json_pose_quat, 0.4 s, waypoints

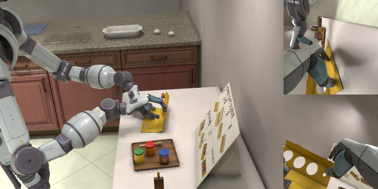R 722 -271 967, 77 -13 -62, 59 -21 78, 38, tips 21 29 154, 30 87 155, 5 87 155. L 721 -110 874, 72 -24 -65, 29 96 -4, 47, tips 13 -14 152, 19 -110 154, 9 -54 91. Camera 331 -1685 1815, 19 87 -45, 97 -25 -7
{"right": {"position": [0.722, -0.271, 0.967], "rotation": [0.318, 0.719, 0.541, 0.299], "gripper": 0.038, "thumb": [0.021, 0.029, 0.154], "index": [0.030, 0.087, 0.155], "middle": [0.005, 0.087, 0.155]}, "left": {"position": [0.721, -0.110, 0.874], "rotation": [0.411, 0.125, 0.900, -0.078], "gripper": 0.047, "thumb": [0.013, -0.014, 0.152], "index": [0.019, -0.110, 0.154], "middle": [0.009, -0.054, 0.091]}}

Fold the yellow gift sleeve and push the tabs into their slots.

{"right": {"position": [0.732, -0.268, 0.992], "rotation": [0.225, 0.780, 0.548, 0.200], "gripper": 0.039, "thumb": [0.022, 0.029, 0.154], "middle": [0.006, 0.087, 0.155]}, "left": {"position": [0.724, -0.107, 0.857], "rotation": [0.402, 0.127, 0.905, -0.063], "gripper": 0.054, "thumb": [0.022, -0.007, 0.153], "index": [0.021, -0.108, 0.155], "middle": [0.009, -0.054, 0.090]}}
